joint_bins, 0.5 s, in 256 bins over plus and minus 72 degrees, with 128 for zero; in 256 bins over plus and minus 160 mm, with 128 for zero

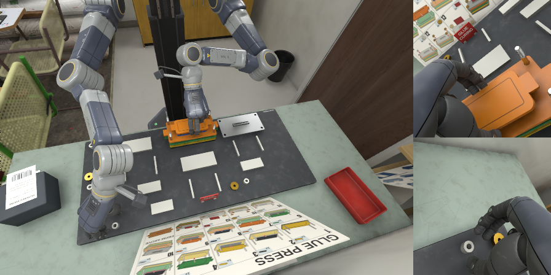R joints 16 75 -66 33 28 -74 70, 727 -292 53, 0 0 -100, 64 -77 0, 31, tips 15 24 124, 23 70 125, 6 70 126, -10 41 66, -21 39 60. L joints 18 62 -81 107 27 -98 75, 458 2 84, 1 -1 -100, -100 3 -1, 57, tips 15 -10 125, 24 -82 125, 6 -82 125, -10 -42 56, -22 -42 51. Torso joints 543. Base. Camera 870 -79 654, -51 18 -84, 25 97 5

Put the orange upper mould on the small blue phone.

128 128 128 128 128 128 128 81 128 128 128 128 128 128 128 128 128 128 128 128 128 128 128 123 129 125 126 123 125 130 114 128 128 128 127 128 128 129 128 129 128 127 127 128 128 128 128 128 128 128
